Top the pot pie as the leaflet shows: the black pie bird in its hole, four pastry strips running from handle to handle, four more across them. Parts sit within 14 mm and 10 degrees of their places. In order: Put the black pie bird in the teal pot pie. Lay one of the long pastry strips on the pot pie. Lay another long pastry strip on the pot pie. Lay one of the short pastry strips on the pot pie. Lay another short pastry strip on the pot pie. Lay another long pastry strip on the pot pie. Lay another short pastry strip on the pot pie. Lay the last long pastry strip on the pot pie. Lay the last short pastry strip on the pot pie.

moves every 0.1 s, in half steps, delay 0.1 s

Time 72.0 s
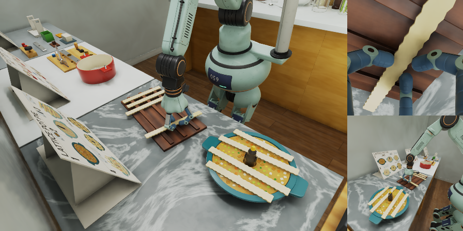C540 R493640407500600500549500413023t500476633i514510631m485510631e523510452

R507424493500496500500
R515410485502494498500
R532406467502488498500
R550414450500484500500
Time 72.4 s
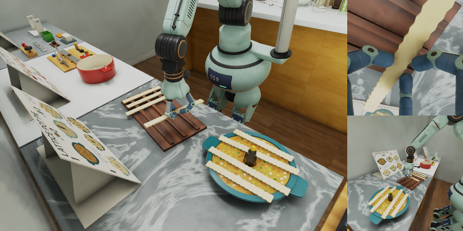C540 R496623404500600500552500414023t500476633i514510631m485510631e528502457

R567434434500482500500
R579454424500482500500t500506497i501496500m500497500
R584476419500482500500
R586488416500482498500
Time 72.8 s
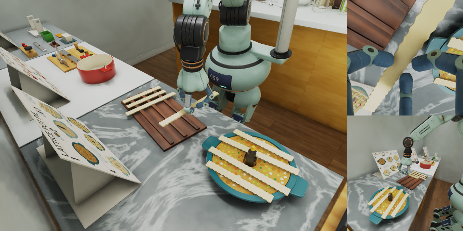C540 R511610390500600500563500422023t500476633i514510631m485510631e537498457

R586498416500482498500
R586506418500482500500
R581512423500484500500
R574514431498488498500
